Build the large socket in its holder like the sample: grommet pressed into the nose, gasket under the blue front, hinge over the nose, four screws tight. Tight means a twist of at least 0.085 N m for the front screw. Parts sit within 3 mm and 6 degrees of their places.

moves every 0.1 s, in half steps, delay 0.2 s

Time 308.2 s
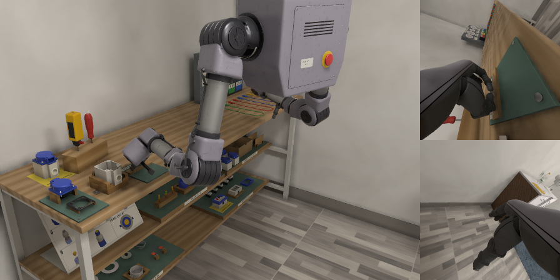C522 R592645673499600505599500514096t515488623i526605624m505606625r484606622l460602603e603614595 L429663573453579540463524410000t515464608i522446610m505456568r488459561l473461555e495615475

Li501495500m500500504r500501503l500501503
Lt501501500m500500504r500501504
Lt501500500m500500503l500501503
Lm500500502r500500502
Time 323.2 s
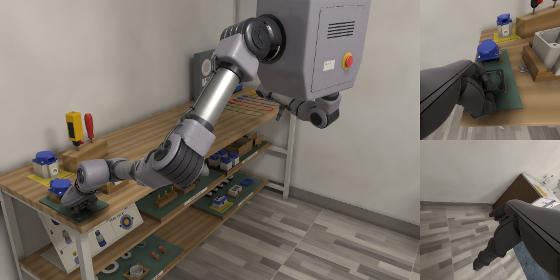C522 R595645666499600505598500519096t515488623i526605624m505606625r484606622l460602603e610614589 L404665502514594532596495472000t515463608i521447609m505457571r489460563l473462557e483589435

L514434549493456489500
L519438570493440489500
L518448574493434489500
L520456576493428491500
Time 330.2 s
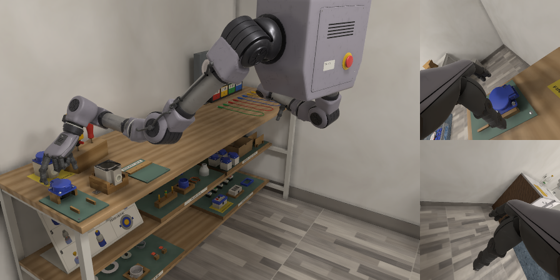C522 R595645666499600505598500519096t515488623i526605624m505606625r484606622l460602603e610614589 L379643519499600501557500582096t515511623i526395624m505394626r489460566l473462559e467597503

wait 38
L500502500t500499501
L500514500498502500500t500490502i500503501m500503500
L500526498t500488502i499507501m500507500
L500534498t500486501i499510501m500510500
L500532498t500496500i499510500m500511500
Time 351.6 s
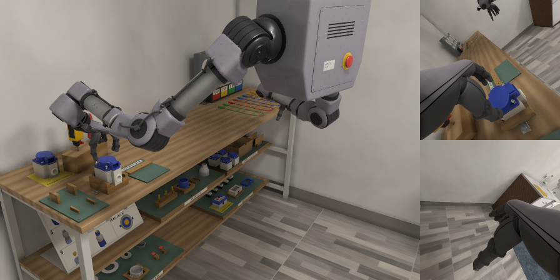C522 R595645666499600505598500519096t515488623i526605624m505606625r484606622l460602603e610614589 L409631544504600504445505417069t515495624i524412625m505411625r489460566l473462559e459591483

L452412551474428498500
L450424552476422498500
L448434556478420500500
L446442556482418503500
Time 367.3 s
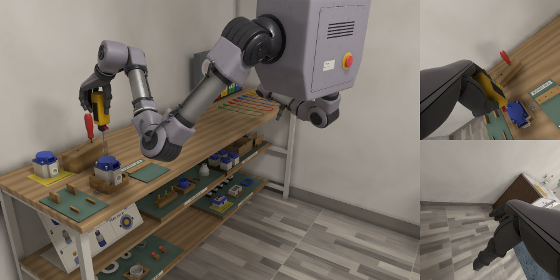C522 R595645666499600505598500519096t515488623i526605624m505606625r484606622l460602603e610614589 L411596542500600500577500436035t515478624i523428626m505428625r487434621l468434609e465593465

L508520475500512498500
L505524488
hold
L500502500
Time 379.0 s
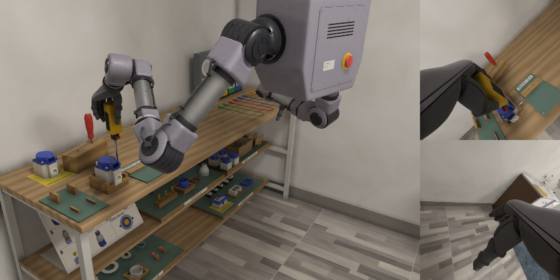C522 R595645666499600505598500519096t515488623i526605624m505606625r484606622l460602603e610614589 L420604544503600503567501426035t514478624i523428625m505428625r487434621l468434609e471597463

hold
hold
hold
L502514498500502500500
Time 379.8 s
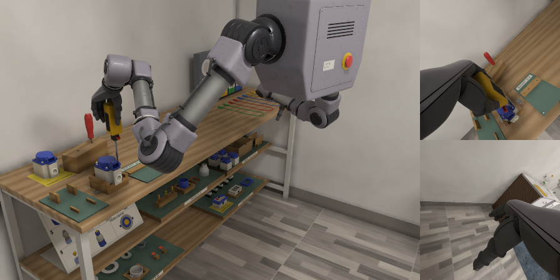C522 R595645666499600505598500519096t515488623i526605624m505606625r484606622l460602603e610614589 L420605544503600503566501425035t516478624i523428625m505428625r488434621l468434609e471597462

L502512500500502500500
hold
hold
L504512500
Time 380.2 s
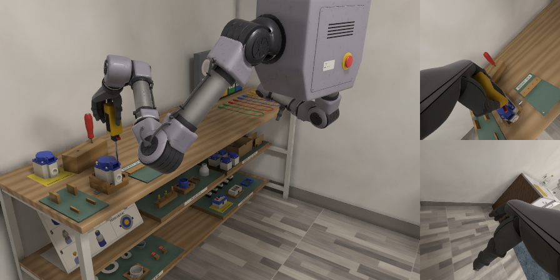C522 R595645666499600505598500519096t515488623i526605624m505606625r484606622l460602603e610614589 L420605544502600503565501424035t517478624i523428625m505428625r488435621l468434609e471597462

L504512500500502498500
Lt502448473i497533488r499503499
L502500500500500500500
hold
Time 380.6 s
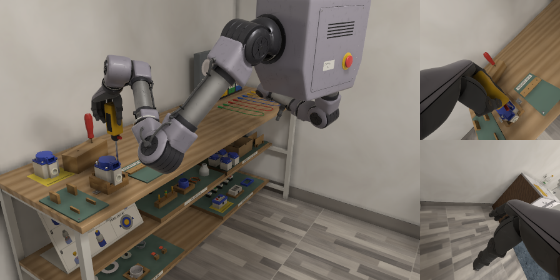C522 R595645666499600505598500519096t515488623i526605624m505606625r484606622l460602603e610614589 L420605544503600503566501424035t522478624i523427625m505429624r488437620l468434609e471597463

Lt497449473i497535487m500515495r499501500
hold
Lt496449474r499501500
Lt495449474r499500500
L502500500500494500500
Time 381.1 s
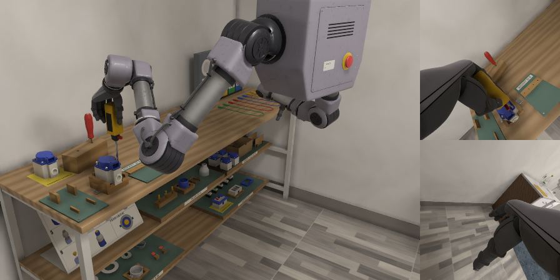C522 R595645666499600505598500519096t515488623i526605624m505606625r484606622l460602603e610614589 L420605544502600503567501426035t522477624i523426626m505429625r488437621l468434609e471598463

L502498500500482500500
L502498502500474500500t496449474i497534487r500503500
L500498502500472500500
L498498502500470500500
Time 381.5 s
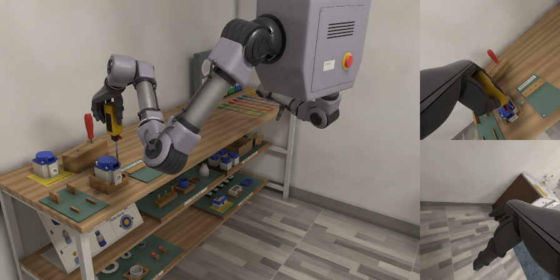C522 R595645666499600505598500519096t515488623i526605624m505606625r484606622l460602603e610614589 L420605544502600504576501435035t517477624i523427626m505428625r488434622l468434609e474602469

L498498502500472500500m500518493r500508498
L500498502500478500500
L500496500500488500500
L500496500498494500500t510449474i498530488r500510497
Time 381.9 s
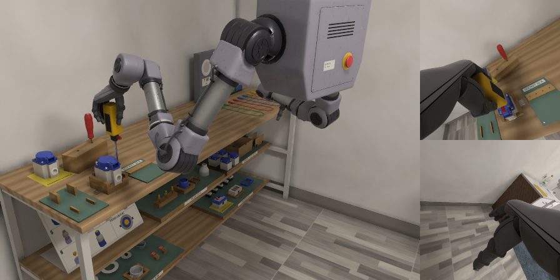C522 R595645666499600505598500519096t515488623i526605624m505606625r484606622l460602603e610614589 L420605545501600504588501452035t509477624i523429625m505426626r487431623l468434609e480607480

L500492500498496500500
L502490502
L504488500t513449474m500520493r500510497
L502490500
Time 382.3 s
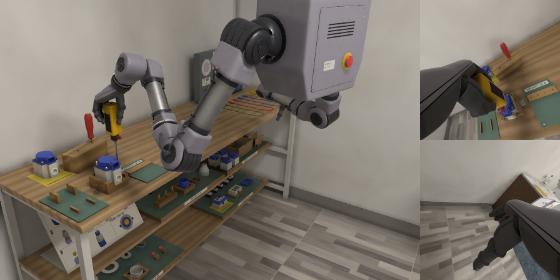C522 R595645666499600505598500519096t515488623i526605624m505606625r484606622l460602603e610614589 L420604544501600504590501456035t508477624i523429625m505426626r487431623l468434609e481608483

L502494500500500498500
hold
Lt513449474r500509497
hold
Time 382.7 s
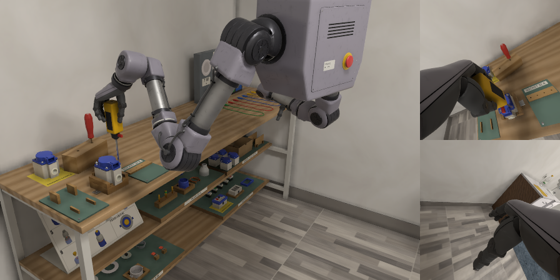C522 R595645666499600505598500519096t515488623i526605624m505606625r484606622l460602603e610614589 L421603545501600504590501456035t510478624i523429625m505426626r487432622l468434609e481608483

L498498500m500519493r499508498
Lt510448473r499506498
hold
L500498500i498531488r499506498
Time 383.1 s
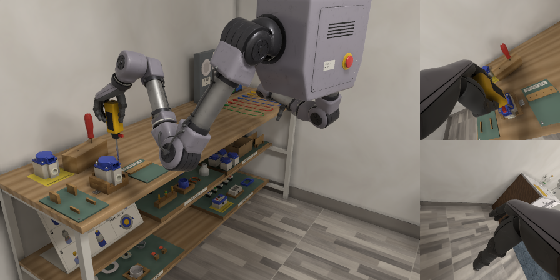C522 R595645666499600505598500519096t515488623i526605624m505606625r484606622l460602603e610614589 L421603544501600504590500456035t513478624i523428625m505427625r487433621l468434609e481608483

Lr499506498
Lt510448473r499505499
Lr499505499
L498482500500508500500r499505499
L492462499500520500500r499506498
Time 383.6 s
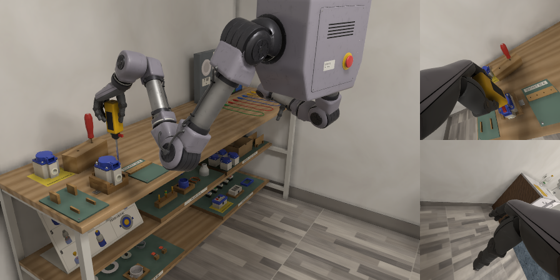C522 R595645666499600505598500519096t515488623i526605624m505606625r484606622l460602603e610614589 L421603544501600504590500456035t515478624i523428625m505427625r487433621l468434609e481608483

L466456495498530500500r499506498
L435472489498534498500r499505499
L417488484498534498500m500517494r499505499
L419496484500530498500r499505499
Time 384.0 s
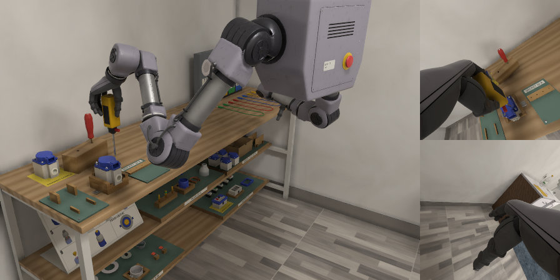C522 R595645666499600505598500519096t515488623i526605624m505606625r484606622l460602603e610614589 L415597544503600502580499440035t515478624i523428625m505428625r488434621l468434609e468598474

L439506489500522500500r499505498
L466520495502512500500r499505498
L488522499r499505499
L496512498r499505499
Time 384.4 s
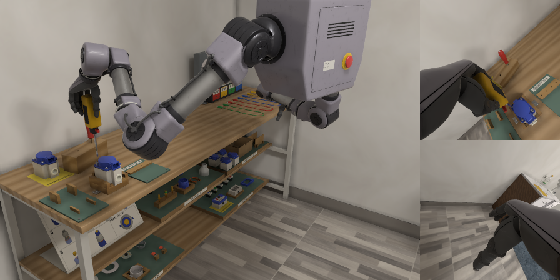C522 R595645666499600505598500519096t515488623i526605624m505606625r484606622l460602603e610614589 L402599541504600501569498428035t515478624i523428625m505428625r488434621l468434609e461589466

Lr499505499
Lt507448473r499505498
Lr499505498
Lr499505499
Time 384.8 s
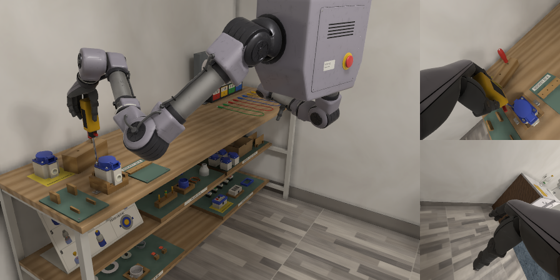C522 R595645666499600505598500519096t515488623i526605624m505606625r484606622l460602603e610614589 L402600541504600502569498428035t515478624i523428625m505428625r488434621l468434609e461589465

Lr499505499
Lr499505499
Lr499506498
L500500502r499506498
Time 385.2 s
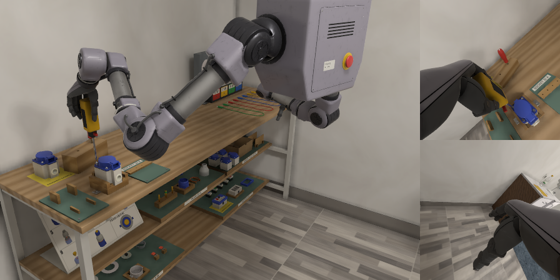C522 R595645666499600505598500519096t515488623i526605624m505606625r484606622l460602603e610614589 L402600541504600502569499428035t515478624i523428625m505428625r488434621l468434609e461589465

L500504504r499506498
L498508506r499505499
L498510504r499505499
L498510502r499505499
L500510500r499506498
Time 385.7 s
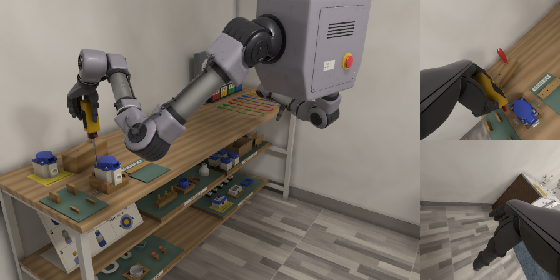C522 R595645666499600505598500519096t515488623i526605624m505606625r484606622l460602603e610614589 L402602542504600502569499428035t515478624i523428625m505428625r488434622l468434609e462591467

L500508500498502500500t509448473r499506498
L500512500r499506498
L502514498r499505499
L502516498t507448473r499505499
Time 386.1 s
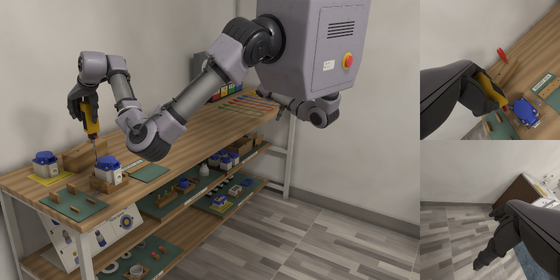C522 R595645666499600505598500519096t515488623i526605624m505606625r484606622l460602603e610614589 L401603542503600501569498427035t516478624i523428625m505428625r488434621l468434609e463591468

Lr499505499
L504516500500502500500r499505498
Lr499506498
L504516498r499505498
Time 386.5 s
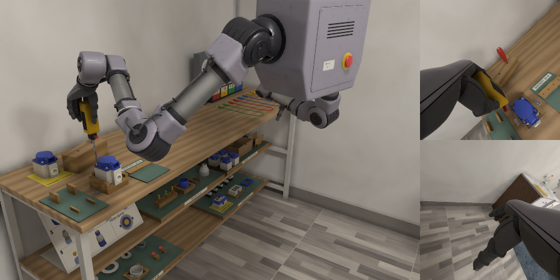C522 R595645666499600505598500519096t515488623i526605624m505606625r484606622l460602603e610614589 L401603542504600501568498427035t516478624i523428625m505428625r488434621l468434609e463592468

Lr499505499
Lr499505499
L504516498r499505499
L502516500502502500500r499505498
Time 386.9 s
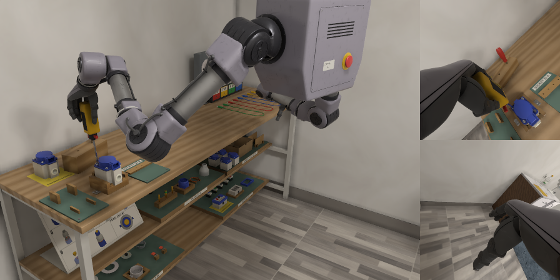C522 R595645666499600505598500519096t515488623i526605624m505606625r484606622l460602603e610614589 L401604542503600501568498427035t516478624i523428625m505428625r488434621l468434609e463592468

Lr499505499
Lr499505499
L504512498r499505499
L504512498500502500500r499506498
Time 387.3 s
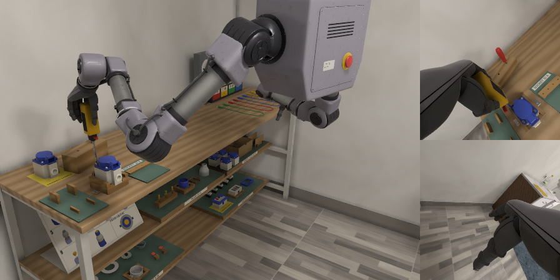C522 R595645666499600505598500519096t515488623i526605624m505606625r484606622l460602603e610614589 L401604542503600501567499426035t516478624i523428625m505428625r488434621l468434609e463591467

L502512498r499506498
Lr499505498
L502512500r499505499
Lr499505499
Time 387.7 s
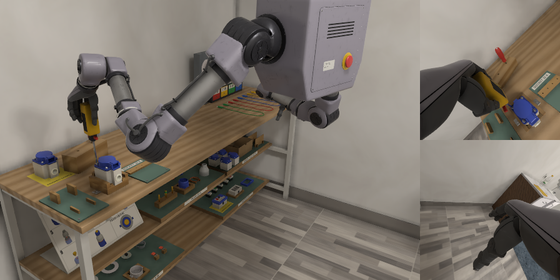C522 R595645666499600505598500519096t515488623i526605624m505606625r484606622l460602603e610614589 L401604542503600501567499425035t516478624i523428625m505428625r488434621l468434609e463591467

L502514498500502500500r499505499
Lr499505498
Lr499506498
L504514500r499505498
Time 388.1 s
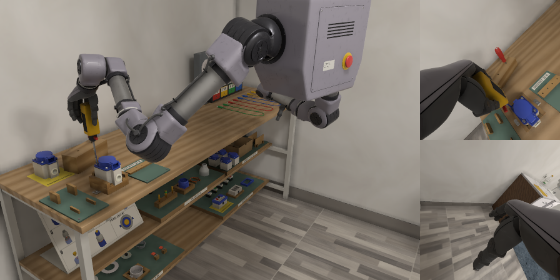C522 R595645666499600505598500519096t515488623i526605624m505606625r484606622l460602603e610614589 L401605542503600501566499425035t516478624i523428625m505428625r488434621l468434609e463591467

Lt506448473r499505499
L504512498500502498500r499505499
L502512498r499505499
L502512498r499506498
